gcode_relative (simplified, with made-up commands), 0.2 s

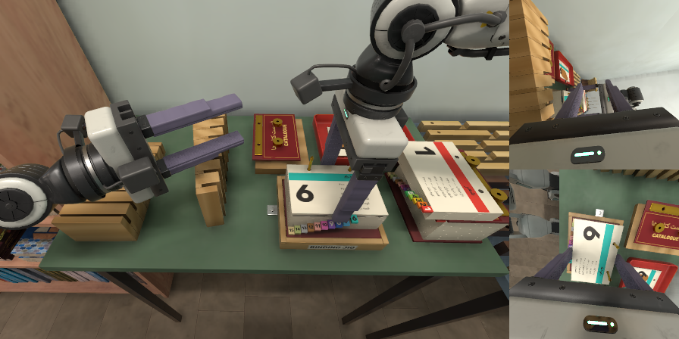R 391 -136 87, 0 0 -100, 100 -2 0, 103. L 425 32 196, 49 -87 0, 0 0 100, 56. Base. Head 0 50. Camera 147 0 421, 64 0 -77, 0 -100 0

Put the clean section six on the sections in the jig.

T1 G91 G1 X0.0 Y0.3 Z-0.4 A0.0 B0.0 C0.0 S111.0
